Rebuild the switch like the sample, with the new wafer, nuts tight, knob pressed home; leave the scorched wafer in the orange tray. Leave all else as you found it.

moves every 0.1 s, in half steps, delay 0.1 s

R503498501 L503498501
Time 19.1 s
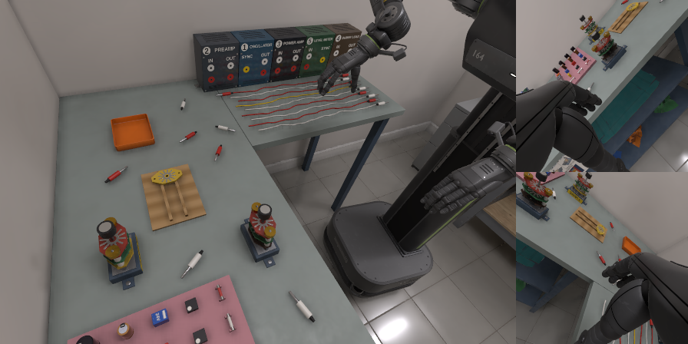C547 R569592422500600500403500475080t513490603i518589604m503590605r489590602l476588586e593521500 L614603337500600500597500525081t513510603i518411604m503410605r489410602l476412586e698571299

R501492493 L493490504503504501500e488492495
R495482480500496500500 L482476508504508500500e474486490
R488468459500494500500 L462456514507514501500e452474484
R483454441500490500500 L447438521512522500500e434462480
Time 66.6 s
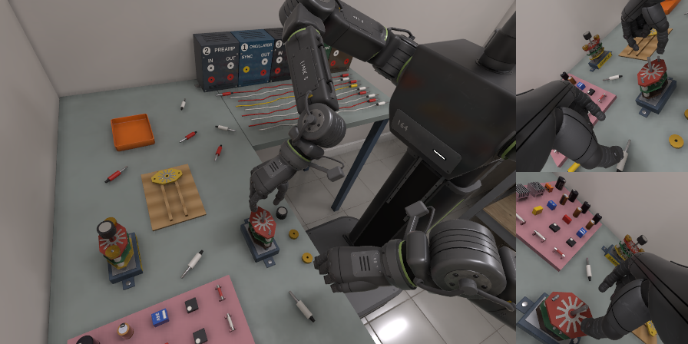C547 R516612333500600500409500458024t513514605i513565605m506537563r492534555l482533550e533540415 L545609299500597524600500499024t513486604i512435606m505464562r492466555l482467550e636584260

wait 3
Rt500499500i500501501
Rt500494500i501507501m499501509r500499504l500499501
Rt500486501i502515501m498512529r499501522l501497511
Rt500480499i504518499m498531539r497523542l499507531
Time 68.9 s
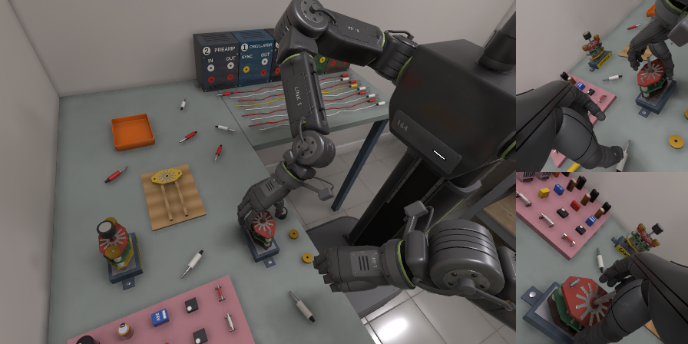C547 R516627333500600500409500458067t513500605i518579605m504581605r490581602l476581589e531548412 L545609299500597524600500499024t513486604i512435606m505464562r492466555l482467550e636584260

hold
hold
Rt500503500i500497500m500497500r500498500l500498501
Rt500509500i500492500m500492500r500493500l501493502
Rt500503500i500499500m500499500
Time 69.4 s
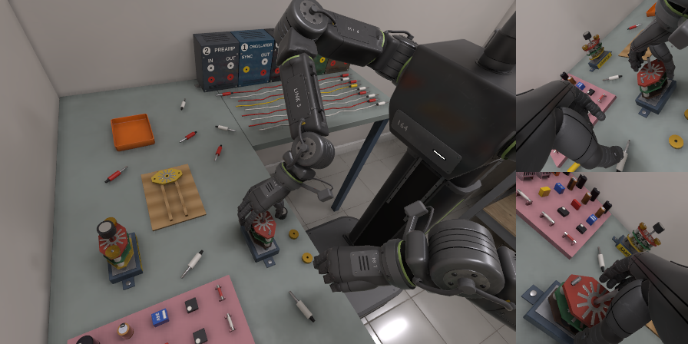C547 R516627333500600500409500458061t513502604i518576605m504577605r490578602l477578590e531549411 L545609299500597524600500499024t513486604i512435606m505464562r492466555l482467550e636584260

Rt500510500i500496500m500498500r500493500l500494501
Rt500503500i500496500m500496500r500498500l500496500
Rt500504500r500496500
Rt500502500i500496500m500495500
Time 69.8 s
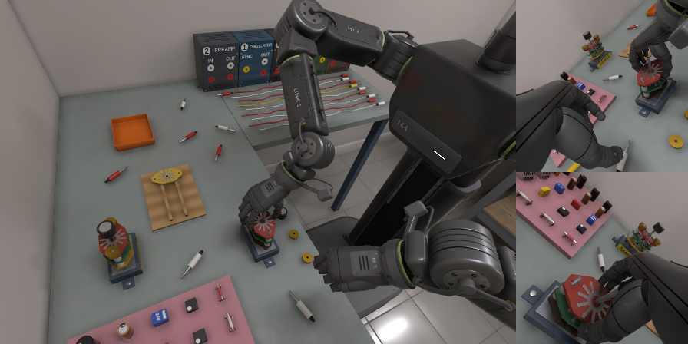C547 R516627333500600500409500458052t513508605i518572605m504573605r490572602l477572591e531549411 L545609299500597524600500499024t513486604i512435606m505464562r492466555l482467550e636584260

Rt500505500i500498500m500499500r500496500l500498500
Rt500514499i500494500m500498500
Rt501522496i500490499m500496499
R501496502t501522496i500488499m500495499
R501480502t501523496i500486499m500492499r500497500l500498500
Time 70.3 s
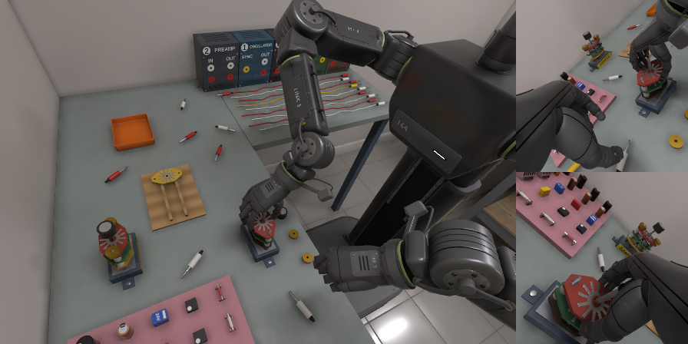C547 R516627334500600500409500458047t513511605i518571605m504571605r490568602l477569591e531549411 L545609299500597524600500499024t513486604i512435606m505464562r492466555l482467550e636584260

R501460502t501520497r500496500l500497500
R501444502t501517497i499490499m500494499
R501436502t501513498i499492499m500496499r500498499
R502438503t500509499i499494500m500497500e509466511
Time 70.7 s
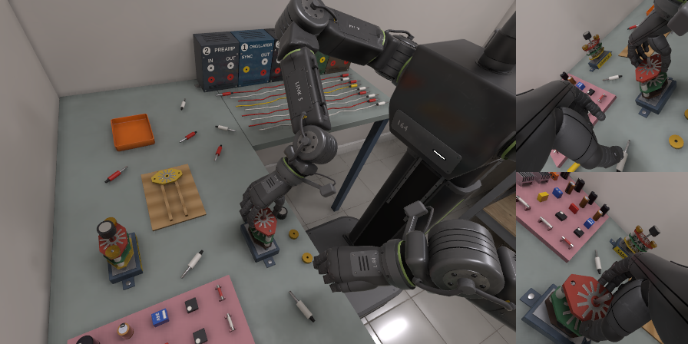C547 R516622333500600500409500458047t513511605i518570606m504571605r490567603l477567591e532546413 L545609299500597524600500499024t513486604i512435606m505464562r492466555l482467550e636584260

R501444502t500507499i500495500m500498500r500499500e509468508
R501462502i500496500r500500501
Rt500510499i500493499m500497499
Rt500515498i500491499m500495499r500499500
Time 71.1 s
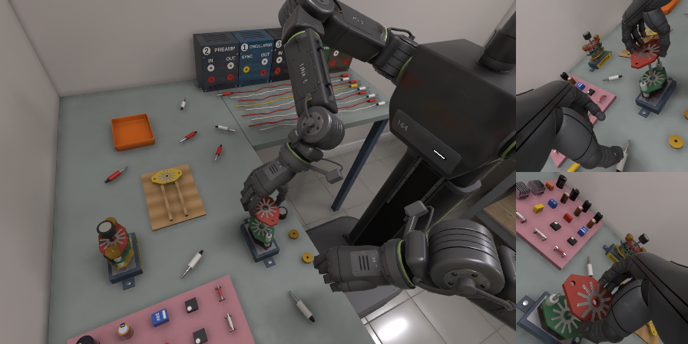C547 R516613333500600500409500458048t513510604i517571606m504571605r489567603l477566591e533541414 L545609299500597524600500499024t513486604i512435606m505464562r492466555l482467550e636584260

Rt500516498r500498499
R500498504t500515499
Rt500513499i500493500m500496500
R514498501t500510499i500495500m500497500
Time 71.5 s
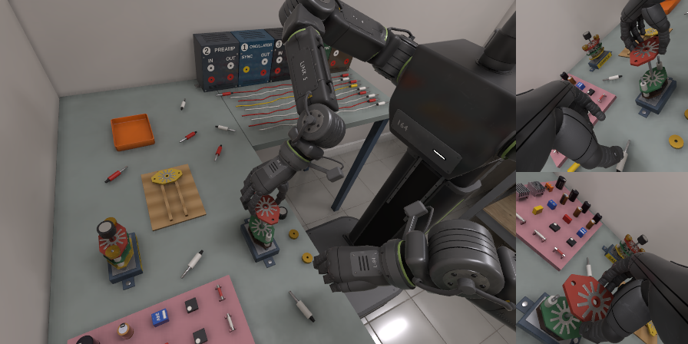C547 R516612333500600500409500458047t513510604i518570605m503570605r489566602l477566591e533540415 L545609299500597524600500499024t513486604i512435606m505464562r492466555l482467550e636584260

R536496498t500509499r501500500
R567494492t500510499i500494500
R597492489500502500500t500512499i500493500r500499500e515480466
R608494487t500514498i500492499m500496499e520480454
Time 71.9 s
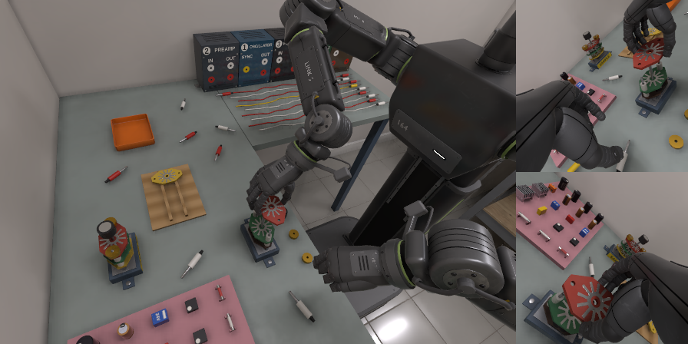C547 R521612333500600500409500458048t513510605i518570605m503571605r490567602l477566591e534539414 L545609299500597524600500499024t513486604i512435606m505464562r492466555l482467550e636584260

R600504490503502501500t500515498
R578520493t501515498i499492499
R556538494t501513499i499493500
R536560498t501511499i500494500
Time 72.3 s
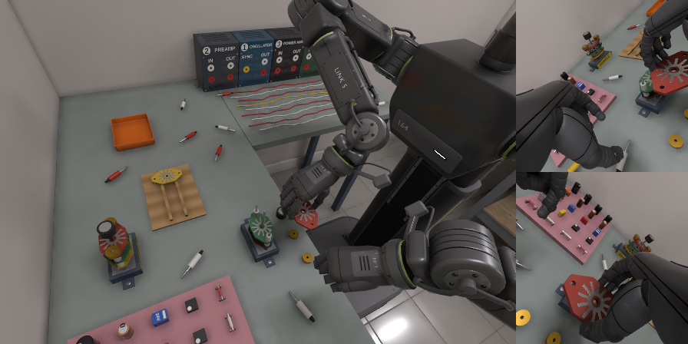C547 R538612331499600501409499460047t513510604i518570605m503571605r489567602l477566591e537537406 L545609299500597524600500499024t513486604i512435606m505464562r492466555l482467550e636584260

R521582500t500509499m500497500r500499500e494546464
R508598502t500510499e492558465
R504606503t500511499i500493500m500496500e494564464
R502604503t500513499i499492500
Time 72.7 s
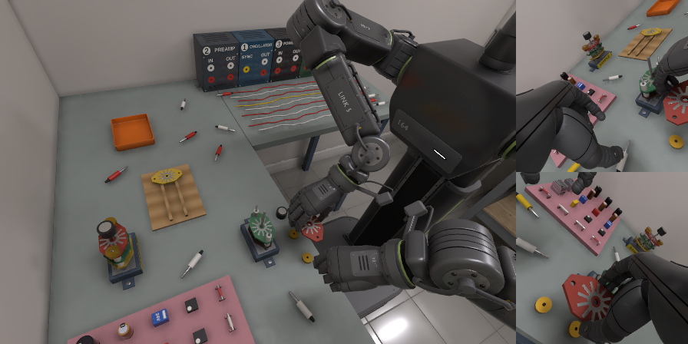C547 R542625330499600501409500460048t513510605i518570605m503571605r489567602l477566591e537543400 L545609299500597524600500499024t513486604i512435606m505464562r492466555l482467550e636584260

R502594503
R502576503
R502556503t500514498
R502536503t500515498i500491499m500495499
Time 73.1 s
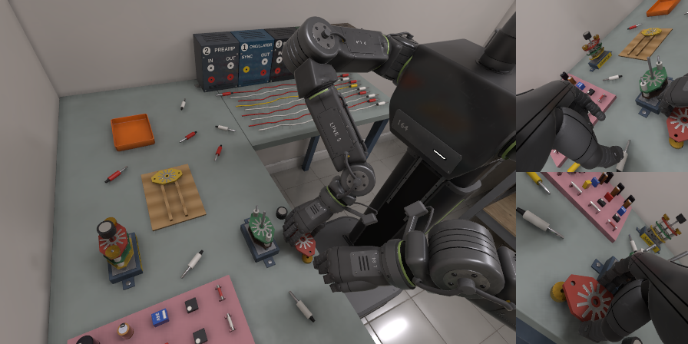C547 R543642330499600501409500459048t513510605i517570606m503571605r489567602l477566591e536555395 L545609299500597524600500499024t513486604i512435606m505464562r492466555l482467550e636584260

hold
Rt500514498
Rt500512498i500493499m500496499
Rt500511499i500494500m500497500
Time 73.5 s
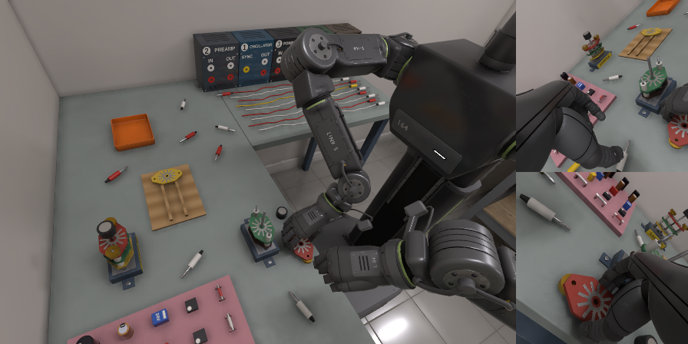C547 R543646331499600501409500459047t513510605i517570605m503570605r489567602l477566591e535558394 L545609299500597524600500499024t513486604i512435606m505464562r492466555l482467550e636584260

Rt500510499
Rt500507500i500496500m500498500 Lt499497500i500504500
Rt500502500i500498500m500499500r500499500 Lt499495500i500506500
R501498502t500499500i500500499m500500499r500501500l500501500 L501496502
R501496502t500499500i500501500m500501500r500502500l500502500 L501494502t500499500
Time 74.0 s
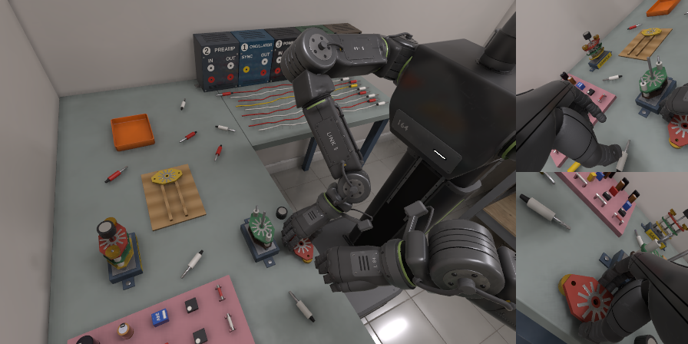C547 R543646331499600501409500459050t513509605i517571605m503571605r489567602l477567591e535558394 L545609299500597524600500499018t512482604i512440606m505464562r492466555l482467550e636584260

Rt500499500i500502500m500502500r500503500l500503500 Lt501495499i501507498m500500499r500500499l500500499
R501494502t500498500i500503500m500503500r500503500l500503500 L502494503t500499500i500501500m500500501r499500500l501500500
R499492503t500494500i500505500m500506500r500507500l500507500 L500496504t500498500i500502500m499500500r499500500
R499478503i500504500m500503500r500507500l501507500e503482501 L496500509i500497501m500500501r500500501
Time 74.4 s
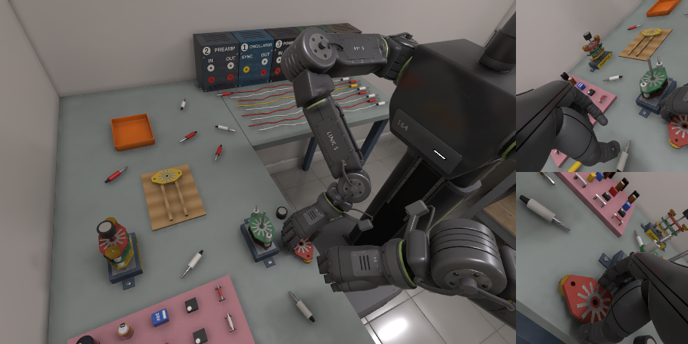C547 R543646330499600501409500459054t513507605i517573605m503574605r489570602l477570591e535558395 L545608299500597524600500499014t513480604i513443605m505464562r491466555l482467550e636584260

R501458502i500502500e502466508 L489506513
R501426502t500499500l500502499e503448517 L481508520
R502400503l499502499e505434525 L476506527503502501500
R496388505e505428534 L470504533
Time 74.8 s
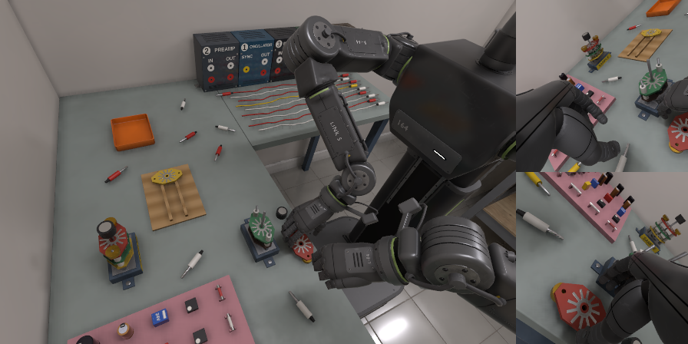C547 R542638330499600501409500459061t513502605i517576605m503576605r489576602l478576591e536553396 L543609301501597525600500499015t513480604i513442606m505464563r492466556l483467550e633585260

R492390507e507430537 L463504537503500501500
R483408510 L459506541503500501500
R475428512500496500500 L456508543504500500500
R461448517497486499500 L457508545
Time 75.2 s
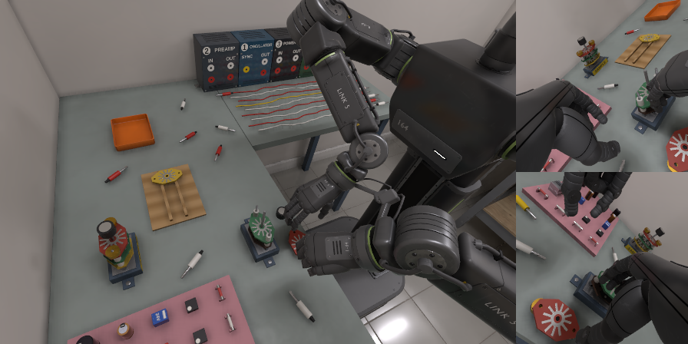C547 R541620331499600501409500459061t513502605i517576605m503576605r489576602l477575592e537541402 L536610307501596527600500498015t513480604i513441606m505464563r492466556l483467550e626587263

R448460522496472497500 L456508543504500500500
R433472528496464497500 L459506541
R421482535496458497500 L463506539504500503500
R413490537496458497500e485512587 L469504534
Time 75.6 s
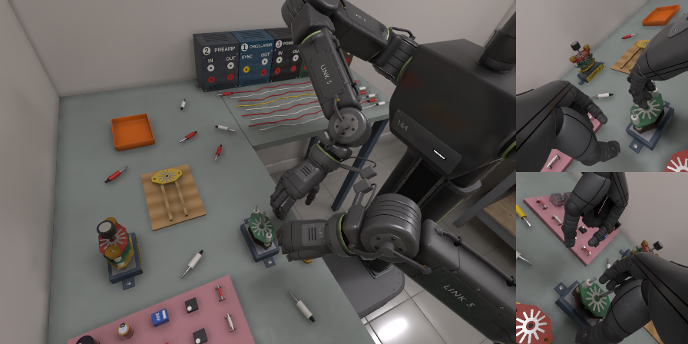C547 R531613334501600499416500445061t513502605i517576605m503576605r489576602l477575592e534538413 L528612314501596529600499498015t513480604i513441606m505464563r492466556l483467550e617589267

R410494537496460497500 L473504529
R424496532497466499500 L481502522503500501500
R440496524497472499500 L484502516
R465498515 L492500509
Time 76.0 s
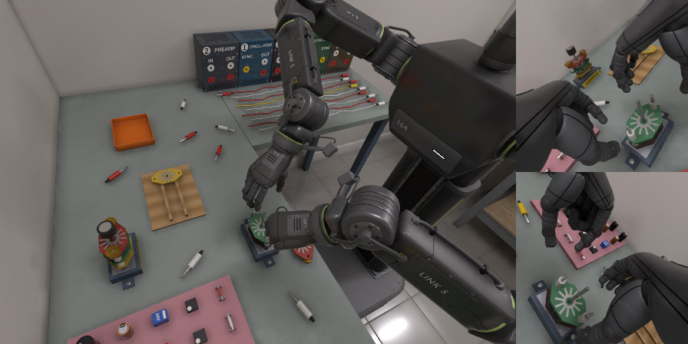C547 R517613340503600498431500428061t513502605i517576605m503576605r489576602l477575592e531540427 L523613318500595530600500498015t513480604i513441606m505464563r492466556l483467550e612590270

hold
R497498504
hold
hold
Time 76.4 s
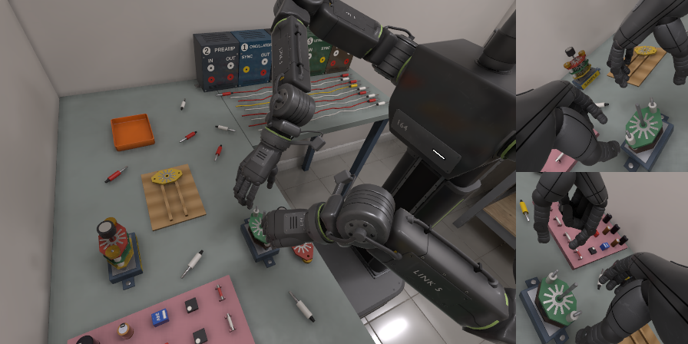C547 R513612341503600498435500424061t513502605i517576605m503576605r489576602l477575592e531542431 L522613319500595531600500498015t513480604i513441606m505464563r492466556l483467550e610591271

hold
hold
hold
R504500500
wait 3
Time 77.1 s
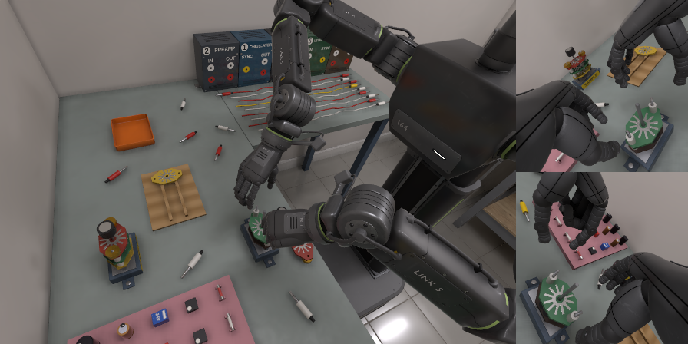C547 R513613341503600498435500424061t513502605i517576605m503576605r489576602l477575592e531542431 L523613319500595531600500498015t513480604i513441606m505464563r492466556l483467550e610591271

R503508501t500502500i500497500m500497500r500498500l500498500 L499508507
R502518499t500508500i500491500m500492500r500492500l500492500 L496518514
R500532500t500511500i500487500m500488500r500488500l500489500 L494530522
R500540500t500511500i500488500m500488500r500488500 L491536526
R501548502t500510500i500495500l499498499e491526489 L493542525
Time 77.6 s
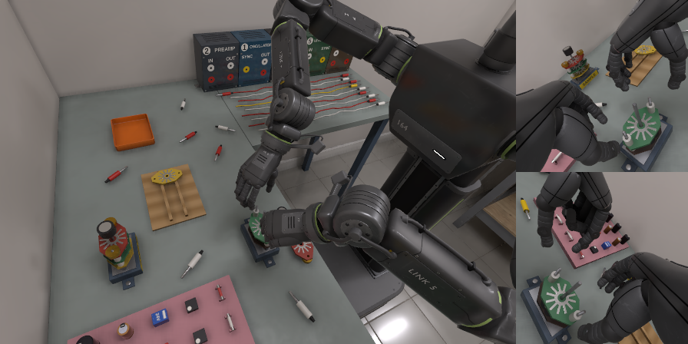C547 R513615340503600498435500424047t513509605i517568605m503569605r489569602l478567592e530543430 L522615321500595531600500498015t513480604i513441606m505464563r492466556l483467550e609592272

R503548501500498500500t500505500i500495500m500495500r500495500l499497500e492524486 L494542522500498500500
R503542501t500503500m500497500r500496500l500497500 L496542514
R503534501t500500499i501500500m500499500 L499540507
R503526501t500507499i500497500m500498500 L500532504
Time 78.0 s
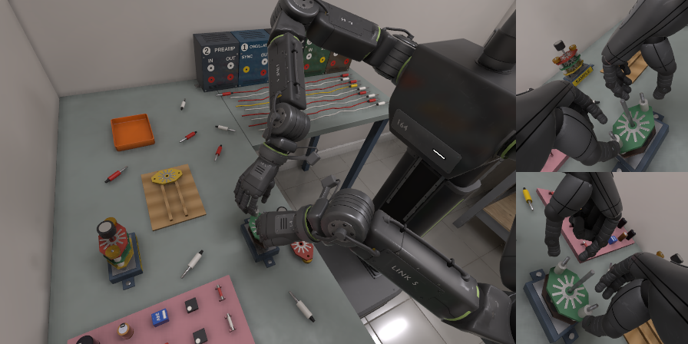C547 R513623340503600498435500424030t513517605i517560605m503560605r489560602l477562592e529547428 L520623324500595531600500499015t513480604i513441606m505464563r492466556l483467550e608596274

R503520501t500502500i500499500m500499500 L501524502
R503518501t500505499i500497499m500498499 L503520501
R501516502t500499500i500500501m501500500 L503516501
R501510502i500501500m500501500 L503510501
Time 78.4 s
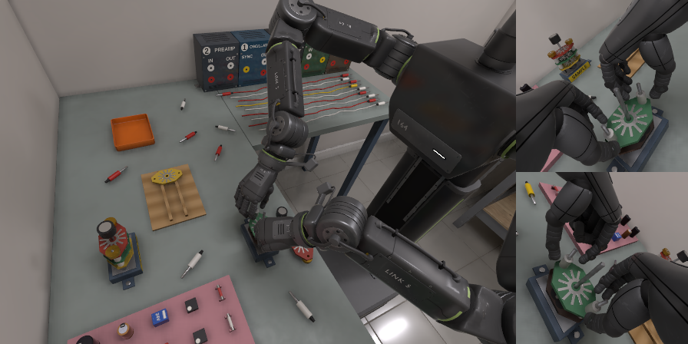C547 R513628340503600498435500424025t513521604i518558605m503558605r489559602l477561592e528550427 L520628324500595531600500499015t513480604i513441606m505464563r492466556l483467550e609598275

Rm500501501
hold
L501500502
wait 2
Rt500504500i500496500m500494499r500495500l500495500 Lt500495500i500506500
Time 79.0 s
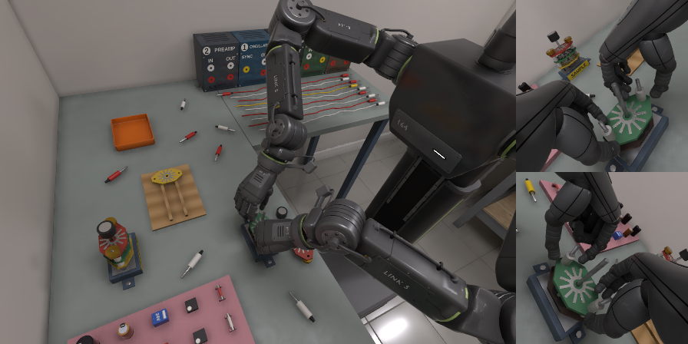C547 R513629340503600498435500424026t513520604i518559605m503559606r489559602l477561592e528551427 L520630324500595531600500499015t513480604i513441606m505464563r492466556l483467550e609599275

hold
Ri500496500m500494499r500494500l500495500 L503498501i500507499
Rt500503500i500496500m500495500r500494500l500495500 Lt500496500i500507499
Ri500496500m500496500r500494500l500495500 Li500506500
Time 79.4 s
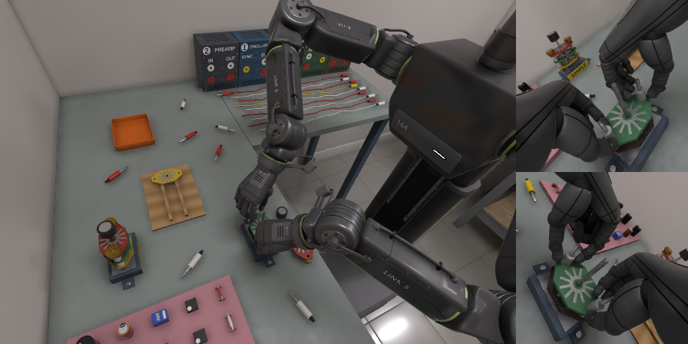C547 R513629340503600498435500424017t513524604i518555605m503553605r489553602l477555592e528551427 L520630324500595531600500499007t513475604i513448605m505464563r492466556l483467550e609599275

Rt500503500i500496500m500496500r500494500l500495500 Lt500496500
Rt500503500i500496500m500495500r500494500l500495500 Lt500499500i500501500
Rt500503500i500496500r500494500l500495500 Lt501496499i501505498m500500499r500500499l500500499
Rt500504500i500496500m500495500l500494500 Lt500495498i501506497m500500497r500500497l500500498
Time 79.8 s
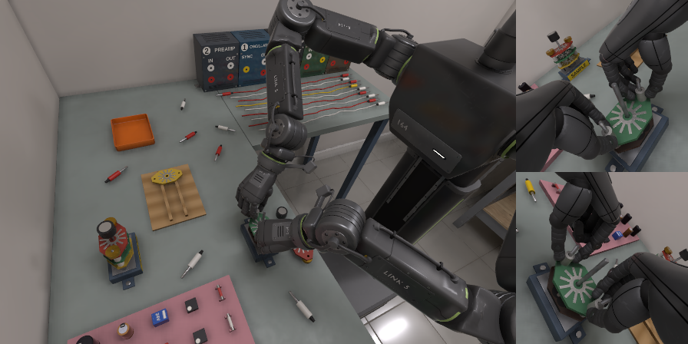C547 R513629340503600498435500424009t513527604i518550605m503548605r489545603l477549592e528551427 L520629324500595531600500499003t513473605i513451606m505464563r492466556l483467550e609599275

Rt500499500i500495500m500501500 Lt500493498i501507497
Ri500495500 Li501507498m500500497l500500498
Rt500502500i500499500m500498500r500498500l500498500 Lt501494499m500500497r500500498l500500498
Rt500507499i500498499m500496499 Lr500500498
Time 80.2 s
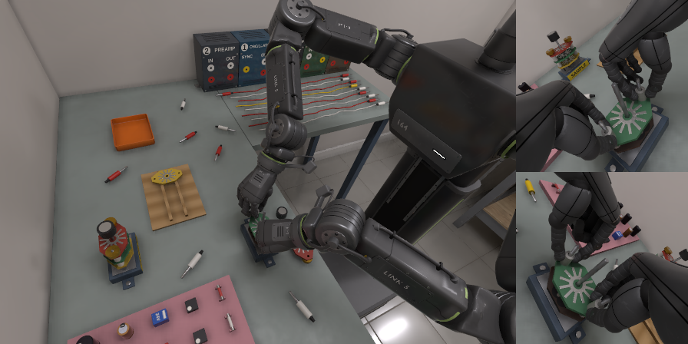C547 R513629340503600498435500424008t513526604i518546606m503548606r489542603l477544592e528551427 L520630324500595531600500499002t512472604i513452605m506463559r492466553l482467548e609599275

Lm500500498l501499498
R503492501i500497499l500498500 L503492501
R503478501m500497499 L503478501m500500498r500499499l500499499
R503464501i499497499r500499500 L503464501
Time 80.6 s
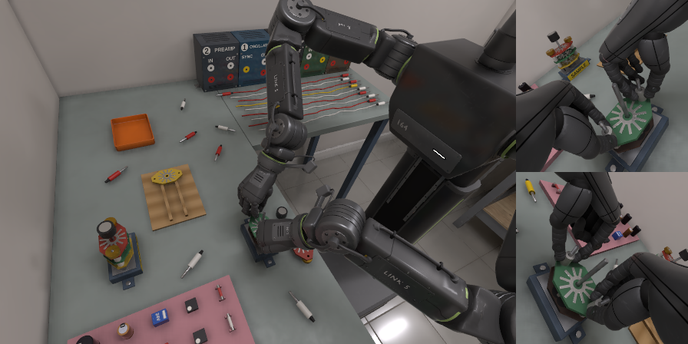C547 R513629340503600498435500424005t513528605i518546605m503546606r489541603l476542592e528551427 L520629324500595531600500499002t513472605i513452605m506463557r492466551l483467546e609599275

R503454501 L503454501
R503454501e508470502 L503452501
R503458501 L503456501
R503468501 L501466502
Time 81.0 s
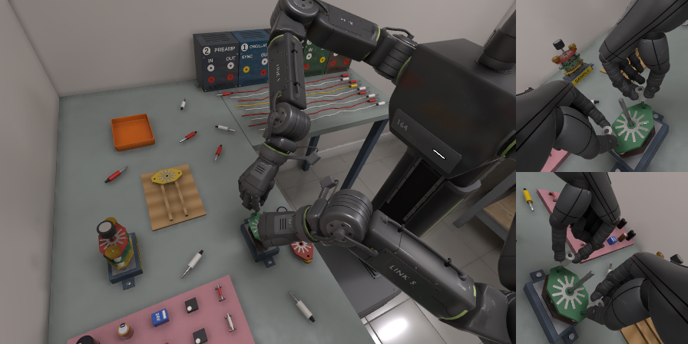C547 R513621340503600498435500424005t513528605i517546605m503546606r489540603l476541592e529547429 L520622324500595531600500499002t513472605i513452605m506463556r492466550l482466545e608596274

R503480501
L501492502
hold
Rt499506498m501496498
hold
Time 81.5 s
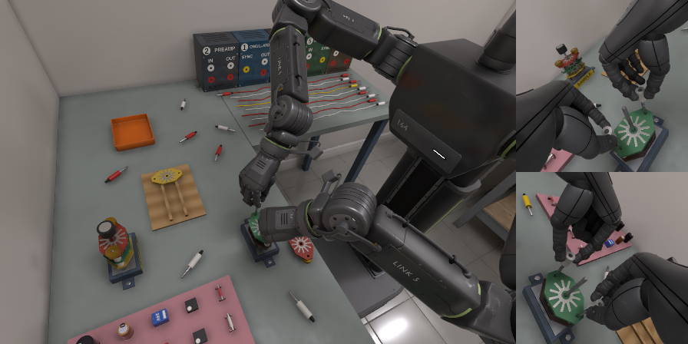C547 R513618340503600498435500424005t513528605i517546605m503546606r489540603l476541592e530544429 L520619324500595531600500499002t513473605i513452605m506463556r492466550l482466545e607594274

hold
hold
R498500522 L512500484
R494502542499500503500 L521504468
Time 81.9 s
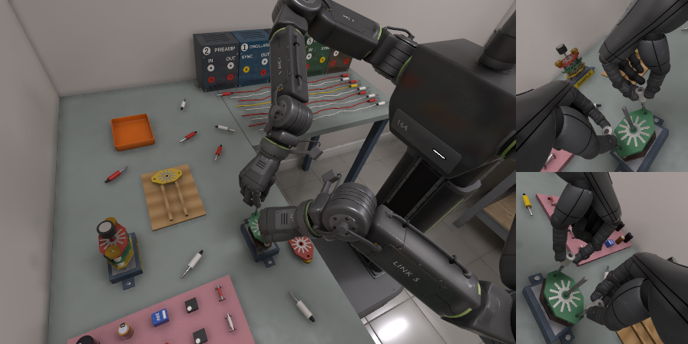C547 R513618340503600498435500424005t513528604i517546605m503546606r489540603l476541592e530545430 L520619324500595531600500499002t513473605i513452605m506463556r492466550l482466545e608594274

R488506564 L528510452
R487512574500500504500 L531516446
R487522571 L529528449
R489536559e499540551 L525540458502500499500
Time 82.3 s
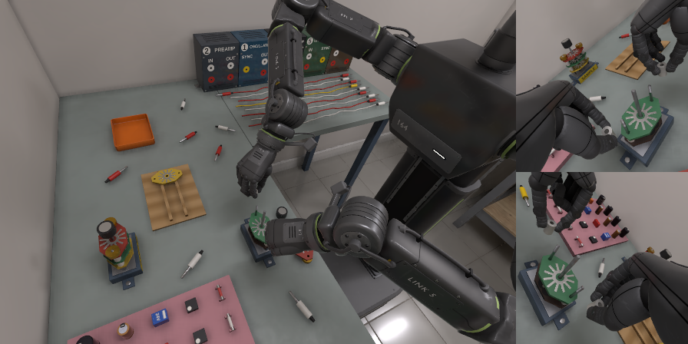C547 R511619349501600498435499424005t513528604i517546605m503546606r489540603l476541592e530546438 L524620318500595531600500499002t513473605i513452605m506463556r492466550l482466545e613595271

R493552541e494550531 L517556472
R496568525e491556512 L511570482
R499582514e489554497 L505582493e515524506
R501590506e488560486 L503586496
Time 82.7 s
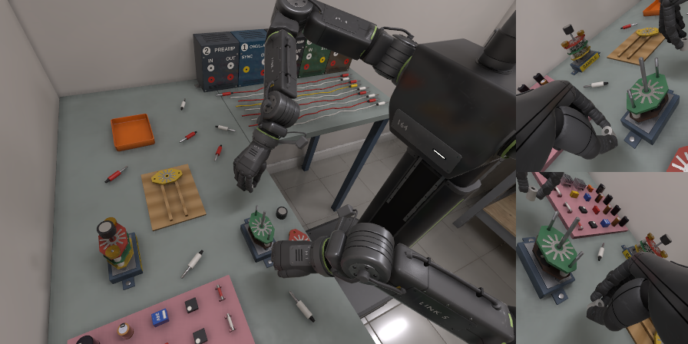C547 R509629357501600498435499424005t513528604i517546605m503546606r489540603l476541592e529555445 L527631312500595532600500499002t513473605i513452605m506463556r492466550l482466545e620599269

R504584503e489558485 L503578501
R503572501e492552486 L503564501
R503552501e495536487 L503548501
R503538501 L503534501
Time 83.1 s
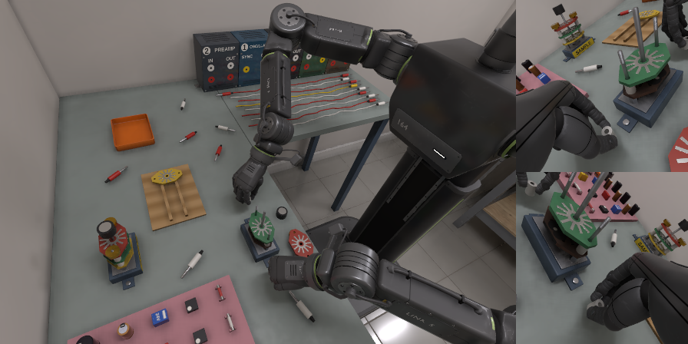C547 R509642358501600498435499424005t513528604i517546605m503546606r489540603l476541592e528562443 L527643311501595532600500499002t513473605i513452605m506463556r492466550l482466545e621602270

R503520501 L503520501
hold
hold
hold
